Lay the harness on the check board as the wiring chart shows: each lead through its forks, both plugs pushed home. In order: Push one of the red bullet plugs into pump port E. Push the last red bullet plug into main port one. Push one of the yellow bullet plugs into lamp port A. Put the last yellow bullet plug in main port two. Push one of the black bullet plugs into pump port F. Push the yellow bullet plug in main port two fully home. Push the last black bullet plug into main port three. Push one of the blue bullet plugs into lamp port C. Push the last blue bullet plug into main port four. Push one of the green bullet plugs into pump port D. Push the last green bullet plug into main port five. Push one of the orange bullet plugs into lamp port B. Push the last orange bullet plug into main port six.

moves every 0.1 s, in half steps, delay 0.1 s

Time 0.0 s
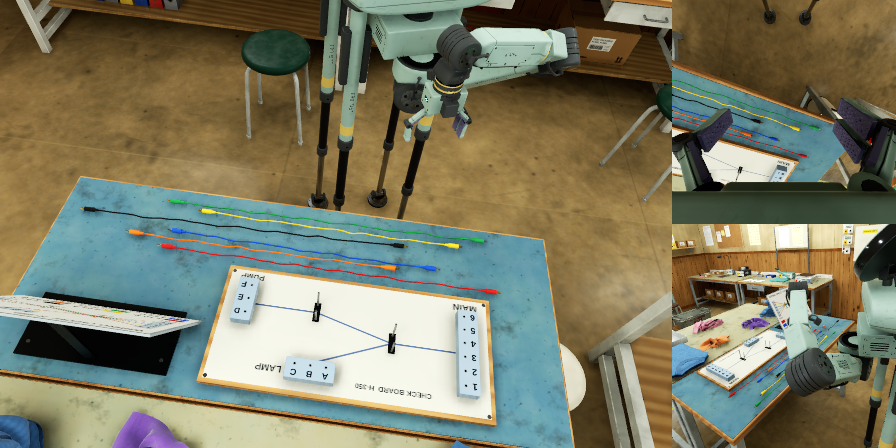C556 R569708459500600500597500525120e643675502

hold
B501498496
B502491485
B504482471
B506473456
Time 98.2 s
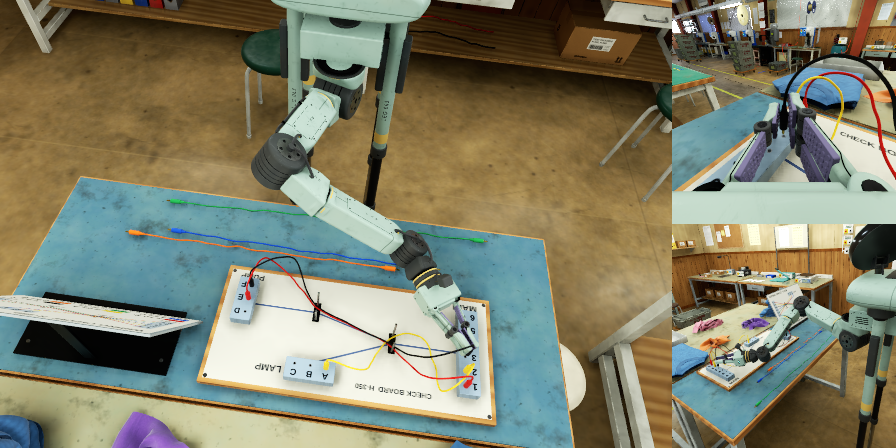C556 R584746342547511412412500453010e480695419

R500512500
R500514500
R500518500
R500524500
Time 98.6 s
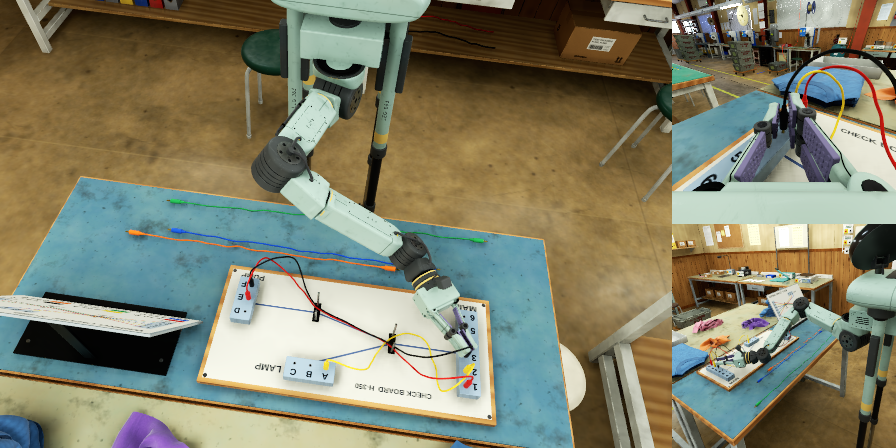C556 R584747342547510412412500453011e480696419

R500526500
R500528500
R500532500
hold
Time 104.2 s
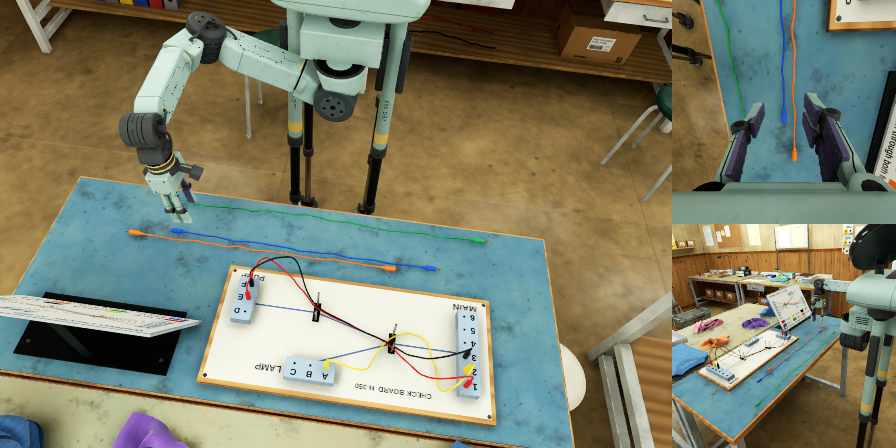C556 R420738419512599498486500401050e427684509

R455536508503498523500e491524502
R481526502e491524502
R496516501501500504500
hold
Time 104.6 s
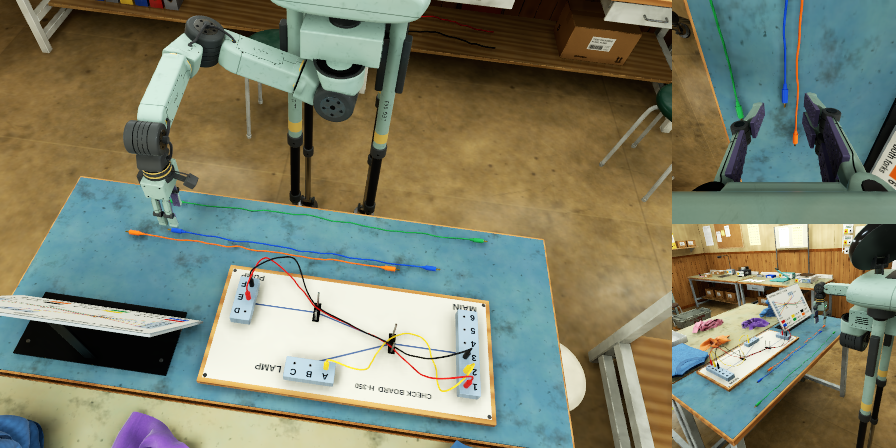C556 R412744421499600500487500401050e425687510

R502504499
hold
hold
R501504502500500500469
R504528502501500504500
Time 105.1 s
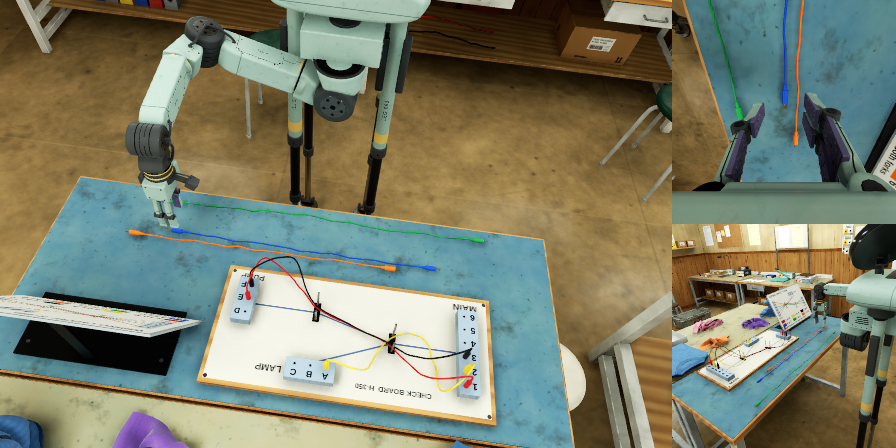C556 R412745421498600500487500401050e425687510

R508554501500500510500
R510568500502500512500
R510568500502502512500
R506554498
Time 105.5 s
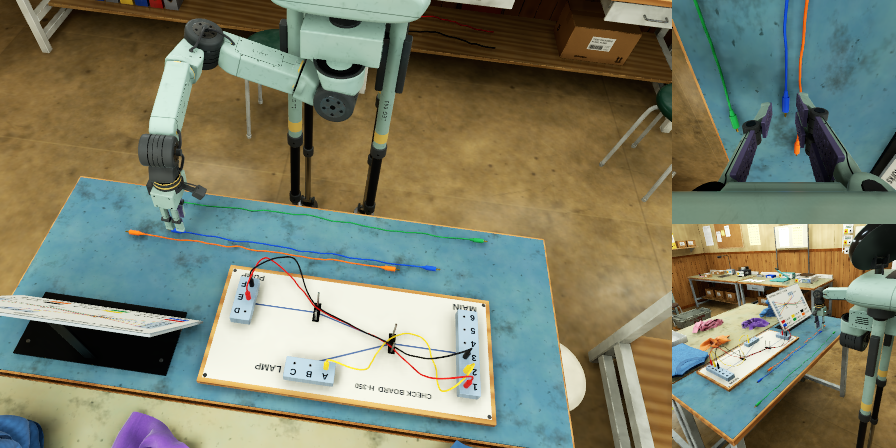C556 R414756421492600501487500401021e424691510

R503536500
R500518500
R500506500
R500504500500500500481
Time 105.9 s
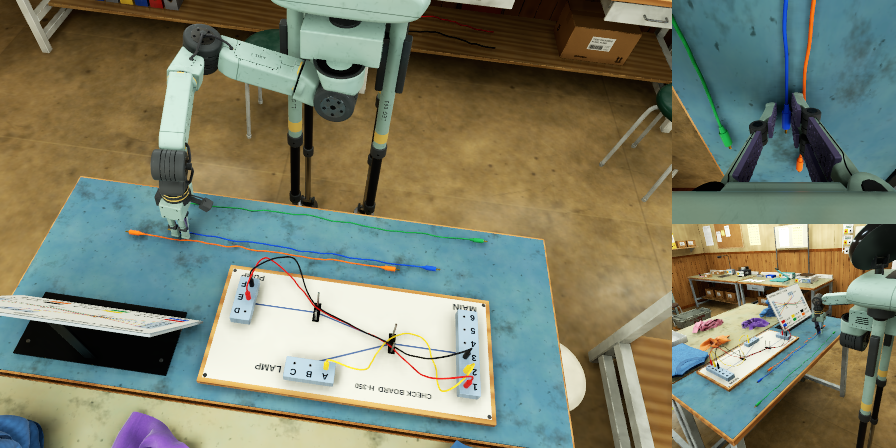C556 R414763421490599501486500401019e424693510

hold
hold
hold
hold
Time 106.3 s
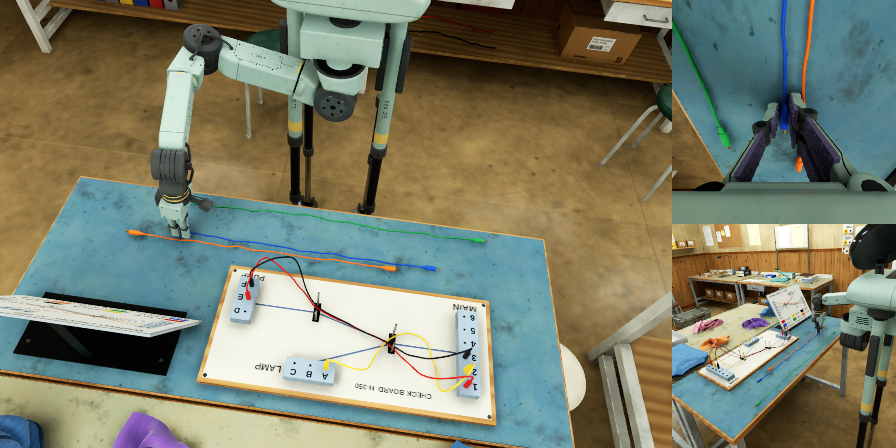C556 R414763421490600501486500401011e424693510

hold
hold
hold
hold
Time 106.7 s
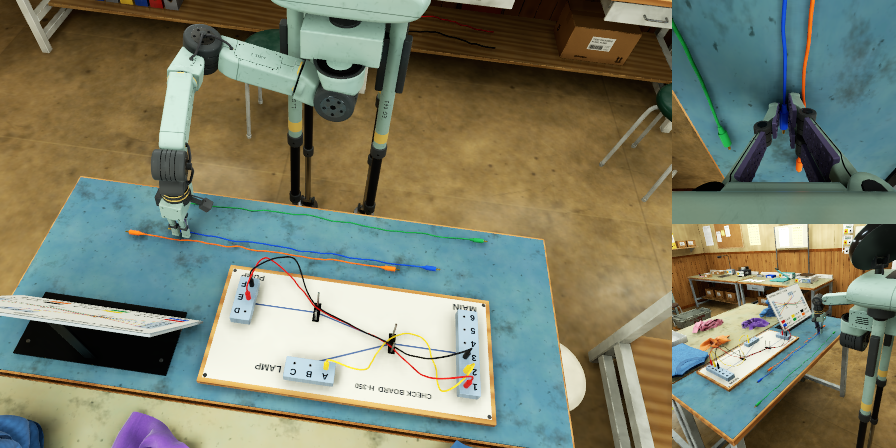C556 R414763421490599501486500401010e424693510

hold
R516482507502492490500
R535460515502486480500
R555432520503480469500
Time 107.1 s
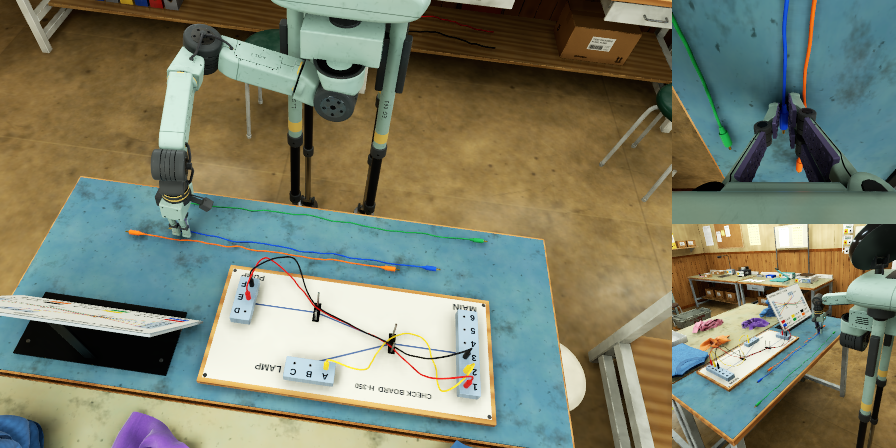C556 R416762421492600502488501401010e424693510

R569418521504478461500
R582406519503480453500
R590400512502484452500
R598398500502490452500
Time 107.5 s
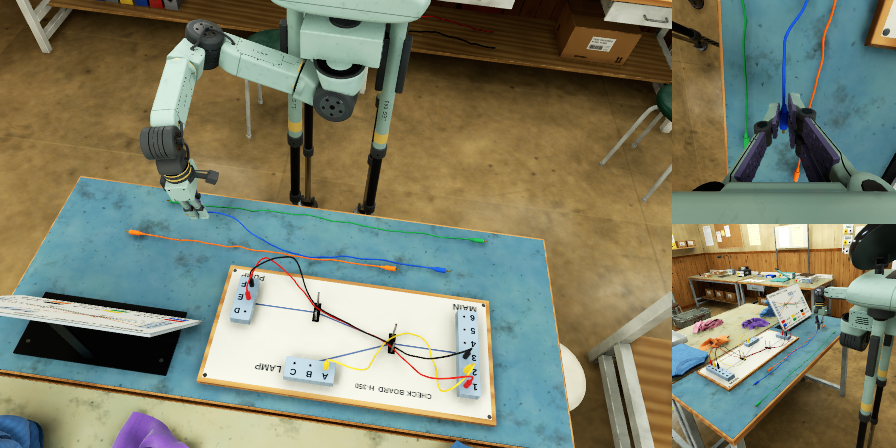C556 R429746425517598503503503400010e425691513

R601404488503496453500
R605408477501502453500e498498468
R606412468498504456500e497500471
R609418460492506458500e496510473
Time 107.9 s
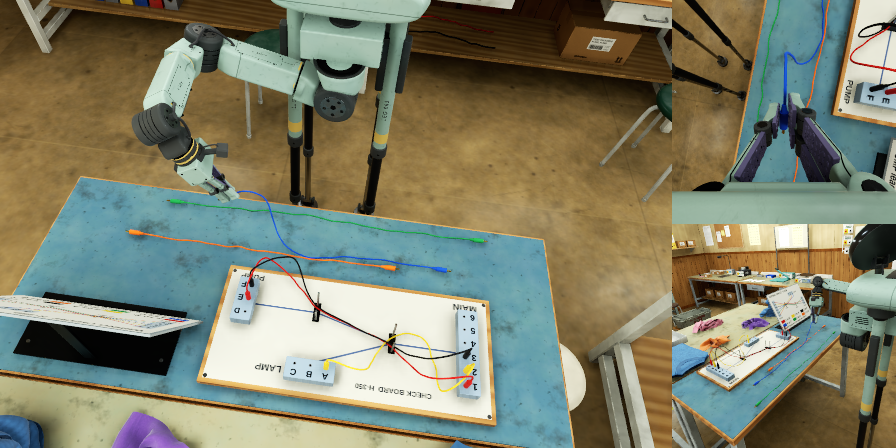C556 R453723423551586505507501400010e424690507

R613424452485506456500e493522475
R613432449479506458500e491532476
R616438447473504460500e490542478
R616446447467502462500e490548475
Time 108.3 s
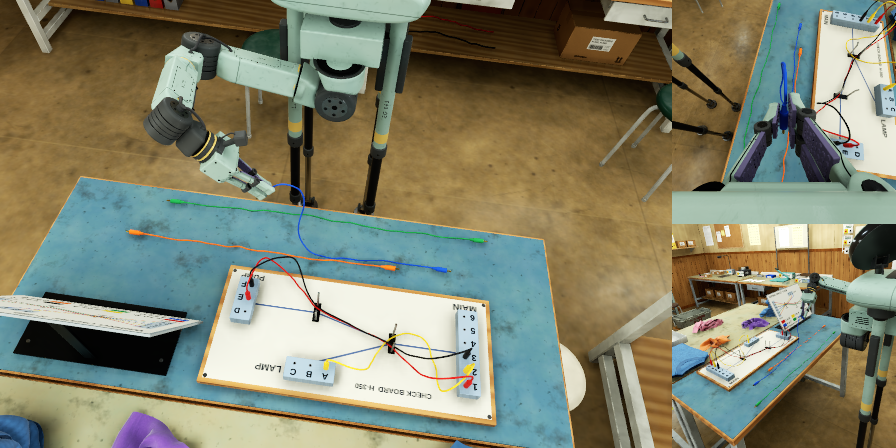C556 R473710414571570495503491400010e423694503

R621452446461500465500e490554472
R621462449455500470500e492558468
R622472450451502475500e495558463
R619482447451506478500e498552460
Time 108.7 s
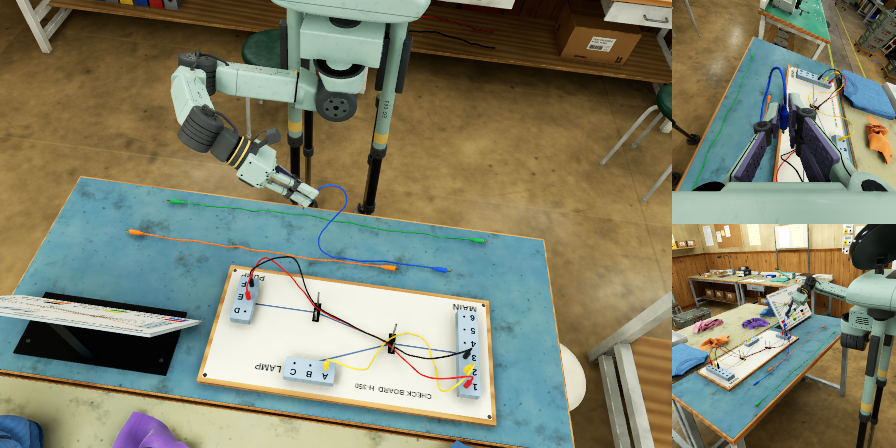C556 R501699402586546478497461408010e421706494

R616492440451510478500e502548455
R602510425458522480500e505536455
R589528413468532480500e506516457
R565546406478540476500e508482462
